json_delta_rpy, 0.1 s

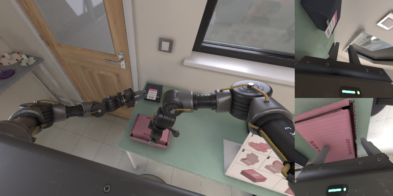R 388 56 949, 0 21 -98, -100 1 0, 102. L 595 165 1007, 66 -74 -14, 21 0 98, 30. Base. Camera 121 19 1622, 58 15 -80, 25 -97 0

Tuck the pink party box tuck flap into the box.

{"right": {"position": {"x": -4.7, "y": 0.1, "z": -4.0}, "rotation": {"roll": 0.0, "pitch": -1.7, "yaw": 0.2}, "grip": 0.95}}
